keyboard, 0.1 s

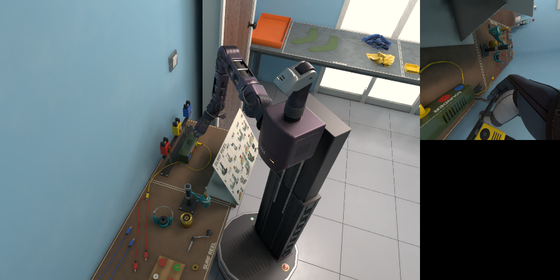R -52 1183 1105, -55 80 24, -22 14 -97, 15, tips 13 20 104, 12 58 105, 5 37 62, -9 33 56, -18 33 50. Base. Camera 1373, 1 74 67, 100 -2 0

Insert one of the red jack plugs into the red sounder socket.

> a2 r12 s6 i1 x1
